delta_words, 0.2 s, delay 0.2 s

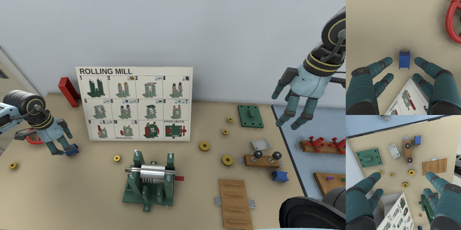R 305 355 302, 0 100 0, -24 0 -97, 83, tips 19 -50 131, 19 50 131, -19 50 131, -19 -50 131. L -400 564 311, 0 100 0, -45 0 89, 40, tips 19 28 131, 19 -28 131, -19 -28 131, -19 28 131. Base. Camera 1484, 0 78 62, 100 0 0

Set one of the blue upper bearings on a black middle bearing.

R right 0 open 1t500500500i500500500m500500500r500500500 L left 1 down 21 away 2 cw 1 close 1t500500500i500500500 B500500500
